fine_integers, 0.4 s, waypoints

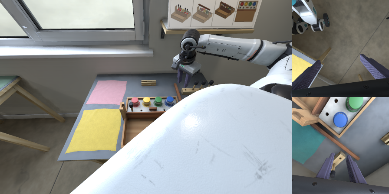R 308 -516 153, -4 -25 -97, 99 -14 0, 40. L 341 371 262, 0 0 -100, 0 100 0, 128. Base. Head -42 50. Camera 127 -51 552, 48 -43 -77, -67 -74 0
30754,-51636,15293,22377,19342,-2890,3971,34093,37136,26182,-6,31415,-18,12800,0,0,0,-7331,8742

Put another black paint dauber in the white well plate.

27037,-63066,13357,20869,20726,-2790,3972,34073,37135,26188,-6,31414,1,12800,13,6,3,-7326,8741
